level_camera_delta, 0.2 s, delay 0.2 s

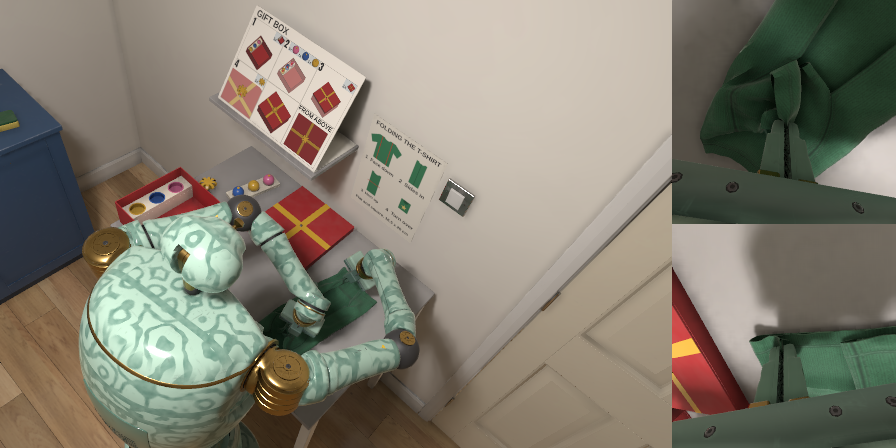R 254 1296 848, -26 91 31, 60 41 -69, 3. L 90 1281 648, -14 98 16, 90 19 -38, 3. Base. Camera 2097, 13 77 63, 99 -16 0

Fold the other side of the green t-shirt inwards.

R500500501500500501498 L503501498500500500499 B500500500
